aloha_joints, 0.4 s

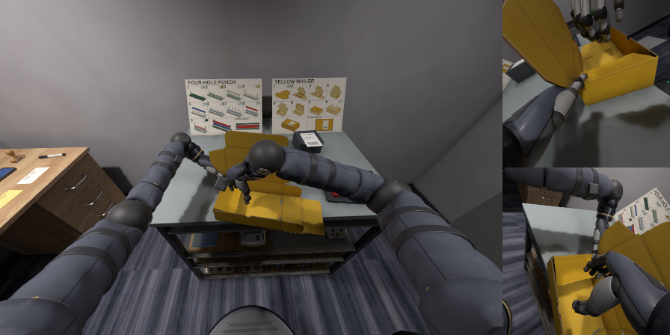R joints 68 22 -68 116 52 -88 46, 455 22 982, -6 -5 -100, 80 59 -8, 60, tips 15 10 125, 21 85 126, 4 86 125, -12 84 122, -28 86 109. L joints 57 13 -30 45 77 -99 -70, 585 118 874, -26 -10 -96, 2 99 -11, 31, tips 56 -103 76, 27 -144 97, 5 -154 102, -17 -142 101, -40 -123 85. Torso joints 695. Base. Head -2 44. Camera 126 -4 1411, 72 -2 -69, -3 -100 0
[0.987, 0.223, -0.516, 0.790, 1.345, -1.731, -1.223, 0.32, 0.056, -0.103, 0.076, 0.027, -0.144, 0.097, 0.005, -0.154, 0.102, -0.017, -0.142, 0.101, -0.040, -0.123, 0.085, 1.180, 0.392, -1.192, 2.019, 0.903, -1.538, 0.810, 0.62, 0.015, 0.010, 0.125, 0.021, 0.085, 0.126, 0.004, 0.086, 0.125, -0.012, 0.084, 0.122, -0.028, 0.086, 0.109, 0.695, 0.000, 0.000, 0.000, -0.034, 0.768]

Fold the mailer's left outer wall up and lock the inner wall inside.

[0.987, 0.215, -0.543, 0.757, 1.304, -1.703, -1.236, 0.33, 0.038, -0.102, 0.084, 0.027, -0.144, 0.097, 0.005, -0.154, 0.101, -0.018, -0.144, 0.097, -0.040, -0.123, 0.085, 1.171, 0.325, -1.198, 1.834, 1.098, -1.263, 0.254, 0.44, 0.016, 0.029, 0.123, 0.021, 0.074, 0.124, 0.004, 0.077, 0.124, -0.012, 0.083, 0.122, -0.028, 0.084, 0.109, 0.694, 0.000, 0.000, 0.000, -0.033, 0.768]
